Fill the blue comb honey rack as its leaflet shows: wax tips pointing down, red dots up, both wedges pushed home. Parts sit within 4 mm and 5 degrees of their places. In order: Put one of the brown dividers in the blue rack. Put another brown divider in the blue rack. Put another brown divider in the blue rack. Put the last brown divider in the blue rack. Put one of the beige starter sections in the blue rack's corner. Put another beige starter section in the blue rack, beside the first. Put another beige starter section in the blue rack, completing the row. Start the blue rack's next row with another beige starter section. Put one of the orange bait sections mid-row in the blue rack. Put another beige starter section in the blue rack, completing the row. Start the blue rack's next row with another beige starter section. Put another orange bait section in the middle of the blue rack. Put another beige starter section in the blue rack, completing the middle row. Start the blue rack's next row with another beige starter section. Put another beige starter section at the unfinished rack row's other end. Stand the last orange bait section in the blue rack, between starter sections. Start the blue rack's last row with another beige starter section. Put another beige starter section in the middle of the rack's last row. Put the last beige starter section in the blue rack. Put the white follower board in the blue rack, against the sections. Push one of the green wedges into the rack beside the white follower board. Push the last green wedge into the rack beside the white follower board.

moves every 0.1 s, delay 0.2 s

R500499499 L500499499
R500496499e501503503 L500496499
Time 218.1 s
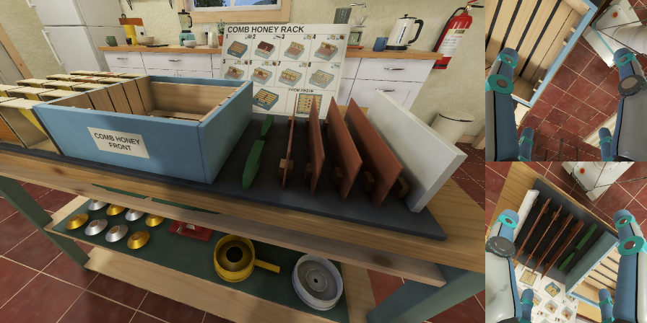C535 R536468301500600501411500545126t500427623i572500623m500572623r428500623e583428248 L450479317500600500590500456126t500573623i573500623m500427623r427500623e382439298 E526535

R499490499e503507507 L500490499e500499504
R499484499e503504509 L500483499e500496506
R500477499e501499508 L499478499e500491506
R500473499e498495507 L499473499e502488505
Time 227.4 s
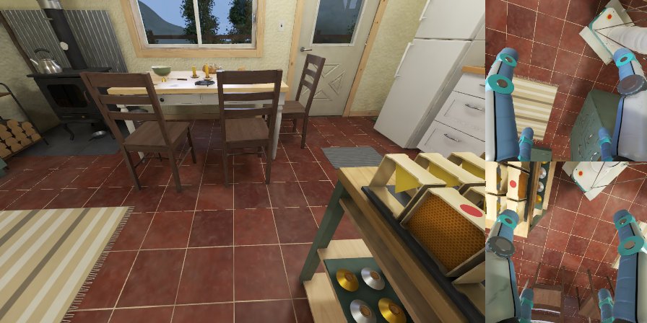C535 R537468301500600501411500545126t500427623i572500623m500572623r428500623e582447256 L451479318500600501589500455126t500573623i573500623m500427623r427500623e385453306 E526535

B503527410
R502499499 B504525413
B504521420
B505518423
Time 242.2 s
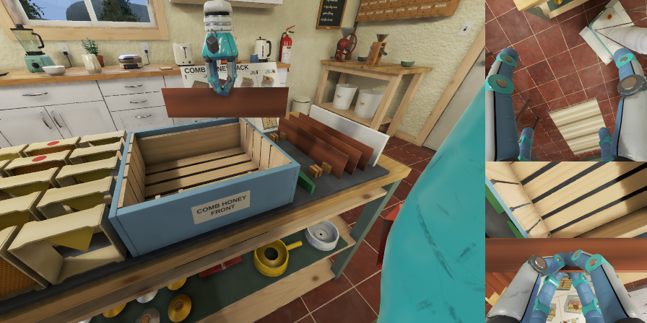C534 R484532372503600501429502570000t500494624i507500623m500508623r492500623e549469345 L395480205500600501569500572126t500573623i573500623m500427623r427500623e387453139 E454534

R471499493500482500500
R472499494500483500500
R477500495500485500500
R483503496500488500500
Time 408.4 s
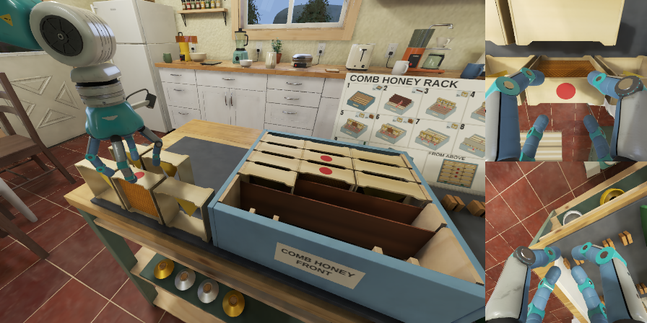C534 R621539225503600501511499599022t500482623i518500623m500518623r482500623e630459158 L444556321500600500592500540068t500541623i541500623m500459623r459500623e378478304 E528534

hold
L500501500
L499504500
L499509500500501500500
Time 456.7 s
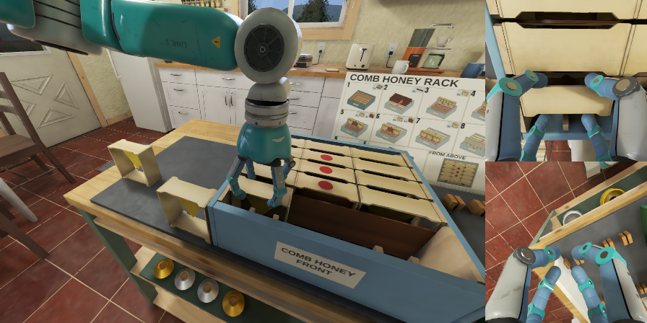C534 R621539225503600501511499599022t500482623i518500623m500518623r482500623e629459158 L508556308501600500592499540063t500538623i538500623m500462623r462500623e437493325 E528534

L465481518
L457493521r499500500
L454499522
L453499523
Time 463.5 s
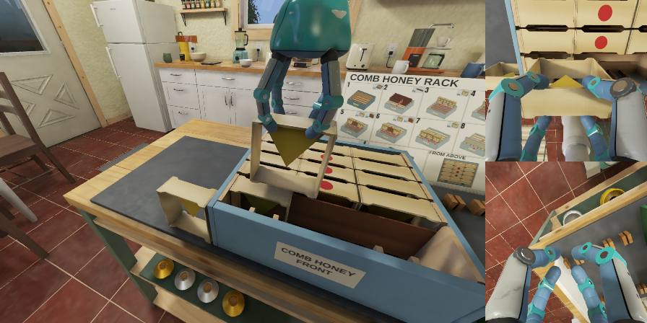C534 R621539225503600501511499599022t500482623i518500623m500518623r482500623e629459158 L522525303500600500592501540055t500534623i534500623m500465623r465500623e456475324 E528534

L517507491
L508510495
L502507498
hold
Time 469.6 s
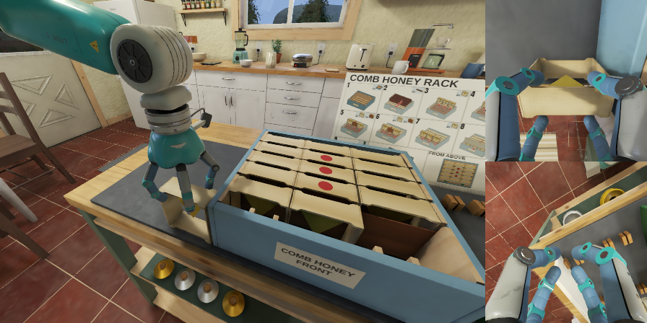C534 R621539225503600501511499599022t500482623i518500623m500518623r482500623e629459158 L473561309500600500593500537067t500540623i540500623m500459623r459500623e405486321 E528534

Lt500495500i495500500m500505500r506500500
Lt500499500i499500500m500501500
Lt500497499i495500499m500504499r504500499
L500498500
L500490500
L500480500i496500499
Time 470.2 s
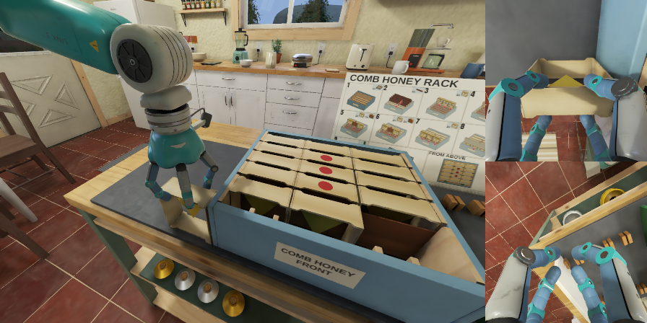C534 R621539225503600501511499599022t500482623i518500623m500518623r482500623e629459158 L473561309500600500593500537056t500536623i535500623m500466623r467500624e405486321 E528534

L500465499
L499453499
L499447500
Re500501500 L502447500e499468500
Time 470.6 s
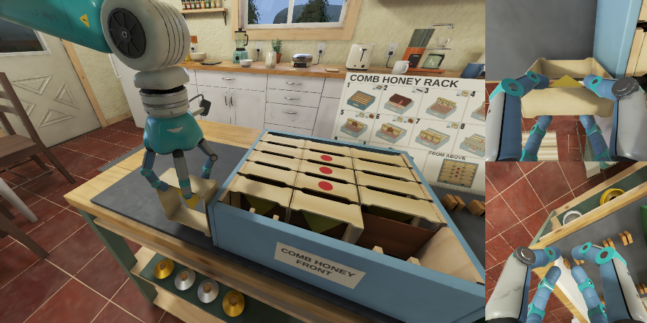C534 R621539225503600501511499599022t500482623i518500623m500518623r482500623e629459158 L473550309500600500593500537056t500535623i534500623m500466623r467500624e404478321 E528534

L514453496
L528462492
L540478490499500500500
L549491488
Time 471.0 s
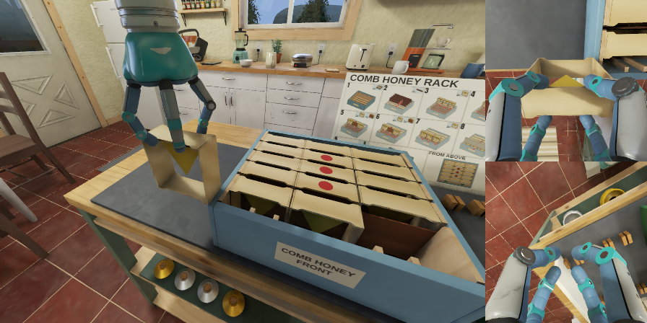C534 R621539225503600501511499599022t500482623i518500623m500518623r482500623e630459158 L478528308500600500593499537056t500535623i534500623m500466623r467500624e409468323 E528534

L552498486500499499500
L552499486
L551499486500499499500e553501501
L551499486499500498500
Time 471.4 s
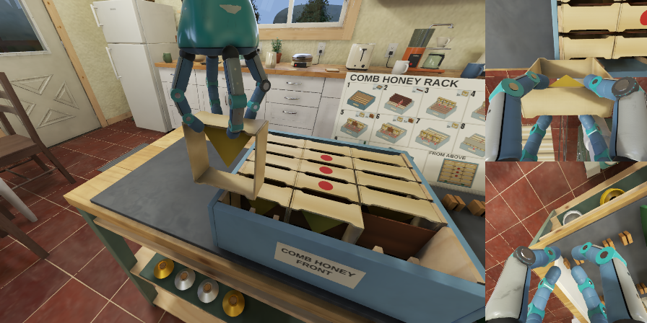C534 R621539225503600501511499599022t500482623i518500623m500518623r482500623e629459158 L499525303501600499592499538056t500535623i534500623m500466623r467500624e434470327 E528534

L551499486
L551499486500499498500
L552498486
L552498486
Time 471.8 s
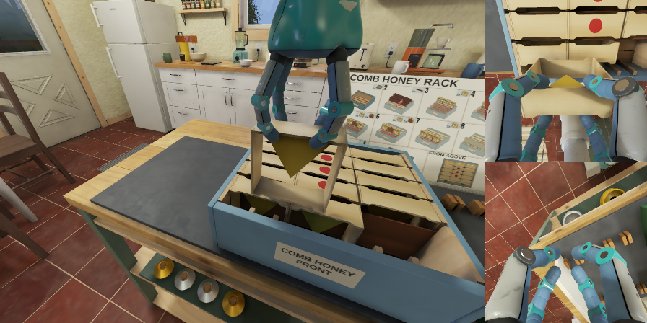C534 R621539225503600501511499599022t500482623i518500623m500518623r482500623e629459158 L522525297503600498592498538056t500535623i534500623m500466623r467500624e457471324 E528534

L552498486500500498500
L550499487
L542500489
L531502491500499499500
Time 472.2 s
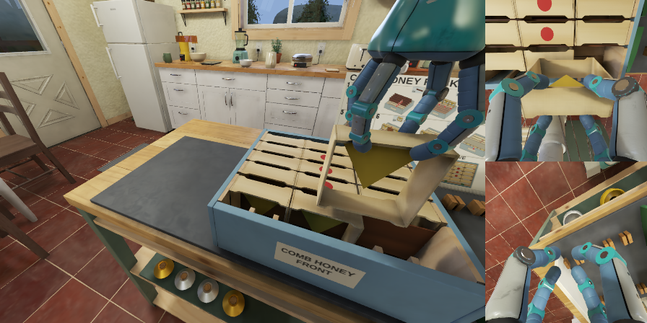C534 R621539225503600501511499599022t500482623i518500623m500518623r482500623e629459158 L546525291504600498592497539056t500535623i534500623m500466623r467500624e478471314 E528534

L519507494
L508510497500500499500
L502507499
hold
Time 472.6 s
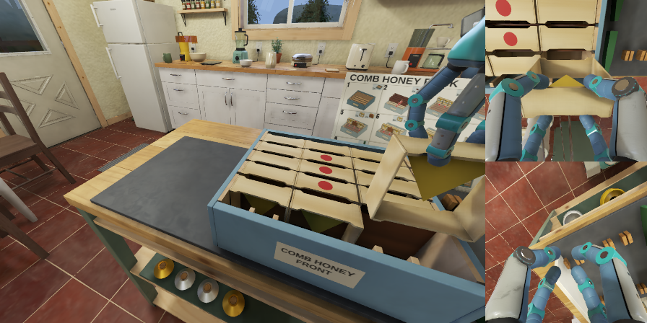C534 R621539225503600501511499599022t500482623i518500623m500518623r482500623e629459158 L558527288505600498592497540056t500535623i534500623m500466623r467500624e486473308 E528534

hold
hold
L500498500500501499500
L500499499
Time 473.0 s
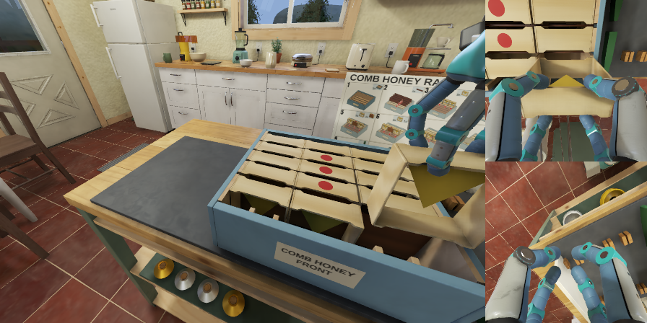C534 R621539225503600501511499599022t500482623i518500623m500518623r482500623e629459158 L558529288505600498592496540056t500535623i534500623m500466623r467500624e486473308 E528534

L499503499500501500500
L499506499
L499506499
L499504500
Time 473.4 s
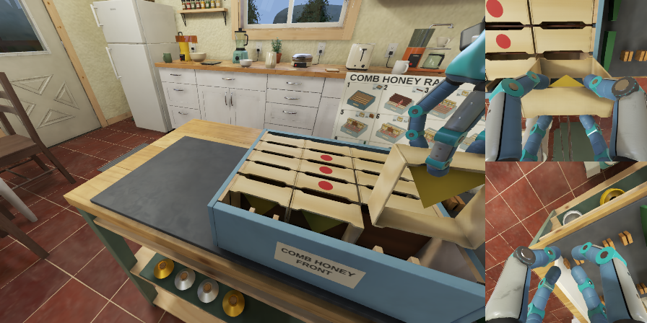C534 R621539225503600501511499599022t500482623i518500623m500518623r482500623e629459158 L558530288506600498592496538056t500535623i534500623m500466623r467500624e486474308 E528534

L497502500
L496501501500500501500
L499502500501500503500
L502506498501500504500
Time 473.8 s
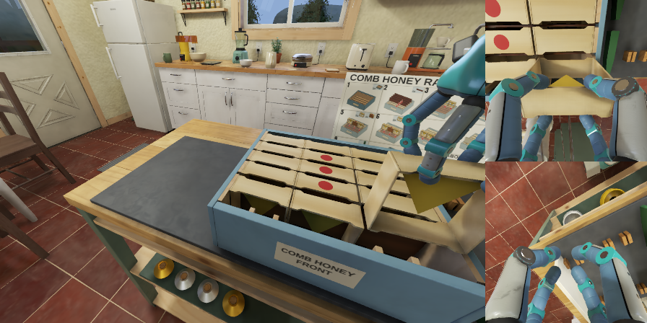C534 R621539225503600501511499599022t500482623i518500623m500518623r482500623e629459158 L557532288506600498592496538056t500535623i534500623m500466623r467500624e485475309 E528534

L503514497501500503500
L503523498501500502500
L502532499
L500538499
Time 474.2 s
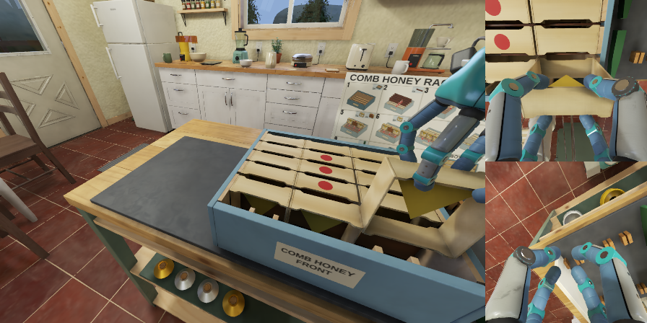C534 R621539225503600501511499599022t500482623i518500623m500518623r482500623e629459158 L558537288501600499592500538056t500535623i534500623m500466623r467500624e488478305 E528534

L500537499
L500532500
L500522499
L500511499t500499500i497499499m501503499r502499499
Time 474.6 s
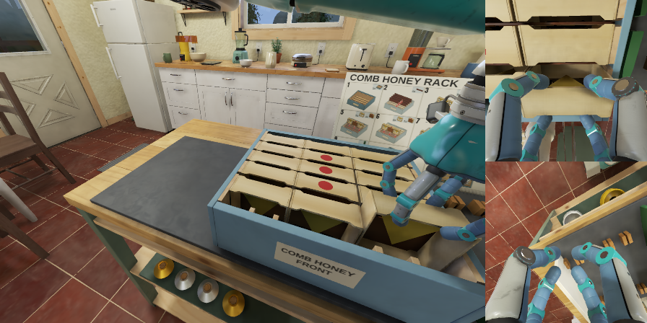C534 R621539225503600501511499599022t500482623i518500623m500518623r482500623e629459158 L559554288500600499592500538056t500535623i534500623m500466623r467500624e489487303 E528534

L499504500i499500500m500501500r501500500
Lt500501500i501500500m500499500r499500500
Lt500502500i502500500m500498500r498500500
Lm500498500
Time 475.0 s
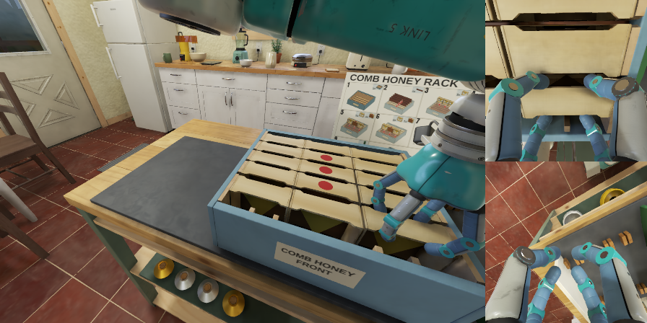C534 R621539225503600501511499599022t500482623i518500623m500518623r482500623e629459158 L559559288500600499592500538057t500536623i535500623m500466623r466500623e490489302 E528534

L500498499
hold
Lt500499500i501500500m500499500r497500500
Lr498500500
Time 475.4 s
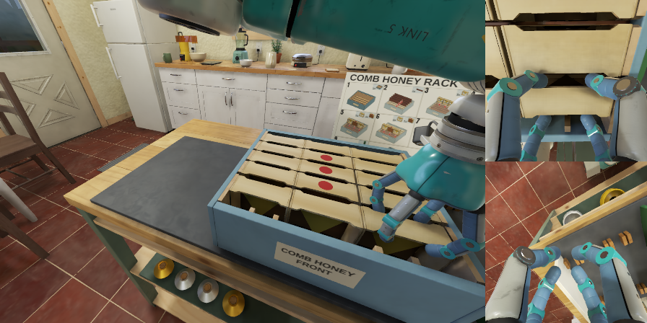C534 R621539225503600501511499599022t500482623i518500623m500518623r482500623e629459158 L559559288500600499592500538060t500537623i536500623m500464623r465500623e490489302 E528534

hold
hold
L499491499t500504500i504500500m500496500r496500500
L499482500
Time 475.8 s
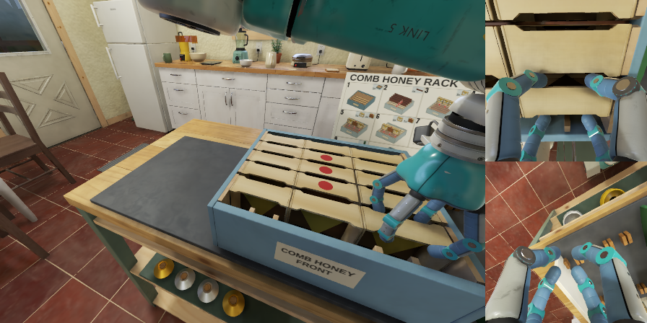C534 R621539225503600501511499599022t500482623i518500623m500518623r482500623e629459158 L559559288500600499592500538060t500537623i537500623m500463623r463500623e490489302 E528534

L499469501m500496500
L496461501
L484462505
L470470510
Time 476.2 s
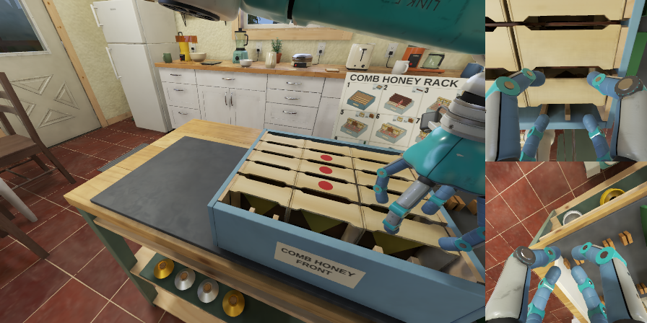C534 R621539225503600501511499599022t500482623i518500623m500518623r482500623e629459158 L558549288500600499592500538067t500540623i540500623m500460623r460500623e488482305 E528534

L459483513
L454494515
L453499515
L454499515
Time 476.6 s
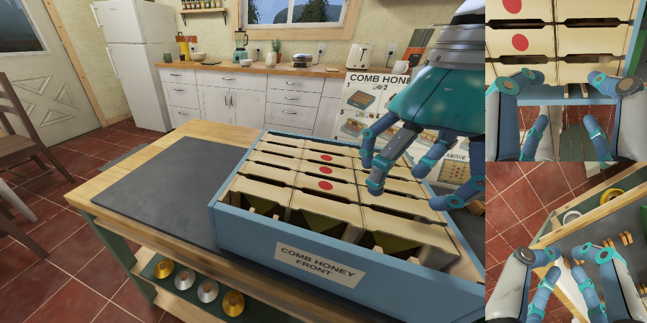C534 R621539225503600501511499599022t500482623i518500623m500518623r482500623e629459158 L544539293501600499592499538068t500541623i541500623m500459623r459500623e473477317 E528534

L453499515
L453499515
L453499515
L454499515
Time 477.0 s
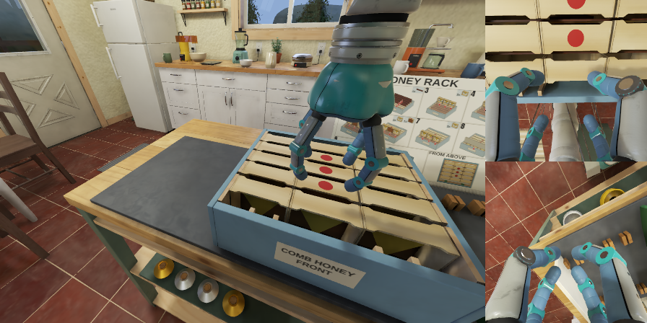C534 R621539225503600501511499599022t500482623i518500623m500518623r482500623e629459158 L523539300501600499592499538068t500541623i541500623m500459623r459500623e453476325 E528534

L454499515
L454498515
L455498515
L459499514
